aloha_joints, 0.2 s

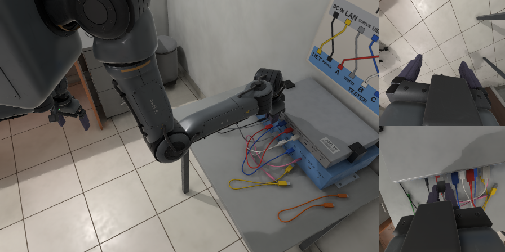R joints -5 8 50 95 -31 -76 36, 330 -619 905, 21 -28 -94, -80 -60 0, 19. L joints -23 12 -37 110 37 -82 2, 220 120 820, 0 0 -100, 0 -100 0, 94. Torso joints 577. Base. Camera -342 -443 1604, 63 12 -77, 19 -98 1
[-0.409, 0.217, -0.651, 1.912, 0.641, -1.430, 0.040, 1.00, -0.091, 0.140, 0.879, 1.666, -0.537, -1.318, 0.630, 0.20, 0.577, 0.000, 0.000, 0.000]

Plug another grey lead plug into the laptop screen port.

[-0.409, 0.217, -0.651, 1.911, 0.641, -1.431, 0.040, 1.00, -0.081, 0.152, 0.880, 1.651, -0.537, -1.319, 0.627, 0.00, 0.577, 0.000, 0.000, 0.000]
